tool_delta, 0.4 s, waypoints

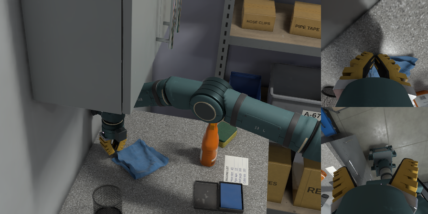R 714 810 1202, 0 100 0, 95 0 -31, 87. L -102 1028 1185, 0 100 0, 81 0 59, 0. Camera 1058, 3 59 81, 100 -5 0

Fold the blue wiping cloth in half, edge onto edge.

R500500500 L485490503500500489499
